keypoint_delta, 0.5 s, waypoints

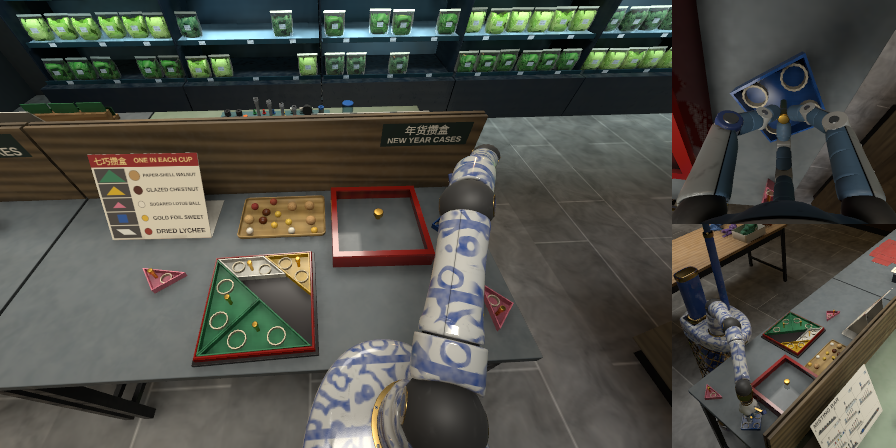R 403 705 627, 0 100 0, 97 0 -25, 9, tips 0 -13 145, 11 7 145, -10 6 145. Base. Camera 750, 0 76 65, 100 0 0

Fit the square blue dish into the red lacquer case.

R485434492509499499492500503t500514493i483490489m515492490 B500499500
